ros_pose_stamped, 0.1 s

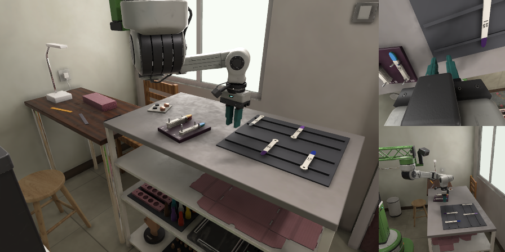R 653 -40 941, 0 1 -100, -12 -99 -1, 24. Base. Camera -81 -412 1321, 71 56 -44, 61 -79 -1
pose: {position: {x: 0.6533, y: -0.0404, z: 0.9412}, orientation: {x: -0.998, y: 0.061, z: -0.001, w: 0.004}}
gripper: {position: 0.0239}
base: {forward: 0.0000, left: 0.0000, turn_left: 0.000}

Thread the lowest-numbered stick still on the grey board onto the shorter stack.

pose: {position: {x: 0.6612, y: -0.0942, z: 0.9414}, orientation: {x: -0.999, y: 0.053, z: -0.003, w: 0.001}}
base: {forward: -0.0001, left: 0.0000, turn_left: 0.000}
